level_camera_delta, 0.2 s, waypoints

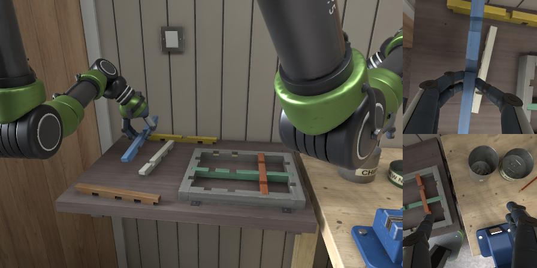R 366 252 670, 9 95 30, 95 1 -31, 126, tips 0 -75 146, 12 74 147, -12 74 147. L -198 370 905, 9 95 29, 99 -5 -15, 13, tips 0 15 143, 12 -16 146, -12 -16 146. Base. Camera 464, 0 37 93, 100 1 0

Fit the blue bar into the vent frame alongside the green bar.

R501500500500498500500 L531479505512490480487t500480491i500517493m500517493 B501500500
